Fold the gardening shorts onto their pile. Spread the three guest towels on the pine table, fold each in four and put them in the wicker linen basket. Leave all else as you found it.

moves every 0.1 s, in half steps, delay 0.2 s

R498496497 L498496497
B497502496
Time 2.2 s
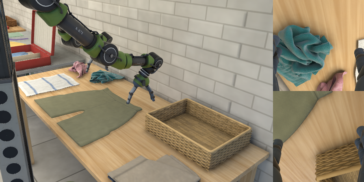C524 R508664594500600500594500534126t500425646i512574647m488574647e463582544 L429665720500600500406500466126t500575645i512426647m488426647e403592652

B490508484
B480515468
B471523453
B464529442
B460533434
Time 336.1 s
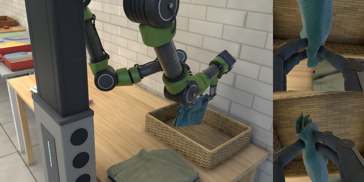C524 R590647558500600500562500422008t500472644i512497645m488498644e542599482 L559647534500600500562500421011t500506642i512477645m488478645e465609536

R504540492 L506540491
R505540489 L507540488
R507540488 L507540488
R507540486 L507540486
R509538485 L509538485
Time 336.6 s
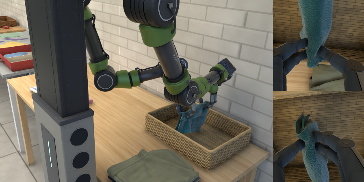C524 R592656557500600500562500422008t500472644i512497645m488498644e542599481 L561656532500600500562500422011t500506642i512477645m488478645e465609536

R511536483 L511536483
R512534482 L512534482
R516530480 L513532480
R516528477 L515530476
R519526474 L517528475
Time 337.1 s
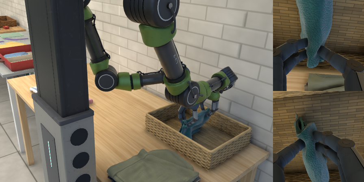C524 R594665553500600500562500422008t500472644i512497645m488498644e543599480 L564665529500600500563500422011t500506642i512477645m488478645e467608535

R520526472 L520526472
R521526470 L522524471
R521524470 L521524470
R521522470 L521522470
R522520469500500500500 L521520470
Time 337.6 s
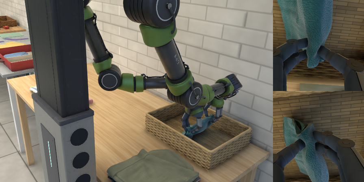C524 R599671548500600500562500422008t500472644i512497645m488498644e545599478 L568671523500600500562500422011t500506642i512477645m488478645e471607534

R522518469 L521518467
R522516469 L521518467
R522514469 L524516467
R524514467 L522516469
R524514467 L524514467
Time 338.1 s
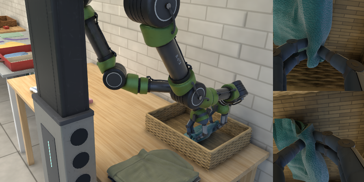C524 R604676541500600500562500422008t500472644i512497645m488498644e548598476 L574676517500600500562500422011t500506642i512477645m488478645e477605532

R524514467 L523514466
R524512467 L525510465
R526510466 L523510466499502498500
R521508470 L521508470
R517508475 L515508476
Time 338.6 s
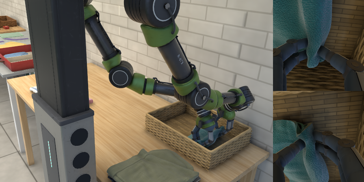C524 R610680534500600500562500422008t500472644i512497645m488498644e551597475 L579680510500600500562500422011t500506642i512477645m488478645e485601529

R507508486 L507510486
R503510493 L501512494
R496512501 L496512501500498500500
R495512503 L495512503
R493508504 L495508503
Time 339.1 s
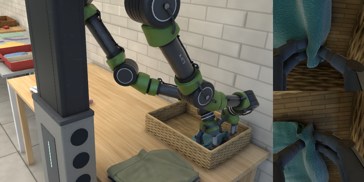C524 R612683531500600500562500422008t500472644i512497645m488498644e554596474 L582683507500600500562500421011t500506642i512477645m488478645e489598528

hold
R496498501
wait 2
Rt500522493i500488493m500489494 Lt500485492i500515496m500515495
Rt500510498i500507500m500508501 Lt500502500i500505499m500504499
R497496499t500497501i500527502m500525503 Lt500523503i500493501m500492501
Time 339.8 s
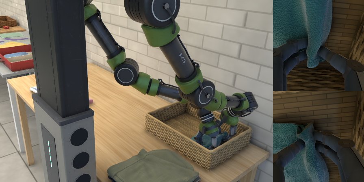C524 R612684531500600500562500422008t500472644i512497645m488498644e554595475 L582684507500600500562500422011t500506642i512477645m488478645e489598528

Rt500491501i500531501m500529502 Lt500529503i500488501m500487501
Rt500488501i500529500m500528500 L497496499t500528501i500486501m500485501
Rt500489502i500520500m500520500 Lt500518500i500488501m500487501
Rt500492501i500510500m500510500 Lt500505500i500491500m500491500
Ri500503500 Lt500499500i500494500m500494500
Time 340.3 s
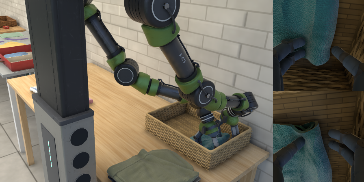C524 R612684531500600500562500422050t500464645i512532646m488531646e554595475 L581684507500600500562500422055t500538645i512465646m488465646e489598528

hold
R497496499t500499500 Lt500498500
L497496499i500500501m500499500
R499496498t500501500 L499496498i500501501m500501501
Li500502501
R498496497t500502500 L499496498i500502500m500502500
R498496497t500503500 L499496498i500503500m500503500
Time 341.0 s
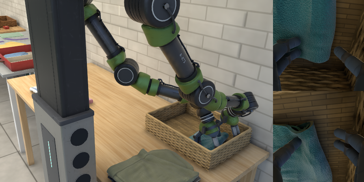C524 R612684531500600500562500422057t500460646i512535646m488535647e555595475 L582684507500600500562500422059t500537645i512461647m488461647e489598528

R499496496 Li500503500m500504500
Rt500503500 L499496498i500504500
L498496497m500503500
R499496498 Lm500503499
Rt500502500 L499496498i500502499
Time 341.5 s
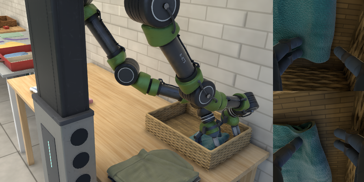C524 R613684531500600500562500422055t500463646i512535646m488535647e555595475 L582684506500600500562500422056t500537645i512464647m488464647e490598528

Li500502499
Lm500501500
L497498499
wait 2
Rt500501499 Lt500500501m500500501
R497494499 L497494499i500500501
R497488499 L496488501m500499501
R497478499 L494480502i500499500
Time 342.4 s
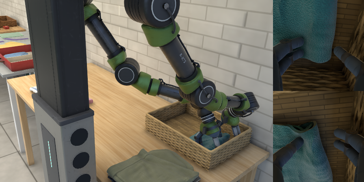C524 R613684531500600500562500422053t500464645i512535646m488535647e555595475 L582684506500600500562500422053t500536646i512466646m488466647e490598528

R496468501 L493470504
R494458502 L492460505500502500500
R492452503t500499501 L490452507t500500499m500500499
R492446505 L487446509
R487444509498498501500 L486444512
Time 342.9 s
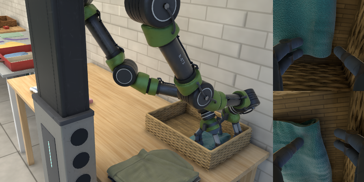C524 R613678531500600500562500422053t500465645i512535646m488535647e552597473 L581678507500600500562500421054t500536646i512465646m488465647e487600528

R481444510 L482444512
R478446514 L480446513
R477448515500502500500 L478448514
R475450516 L477452515
R473452518 L475452516
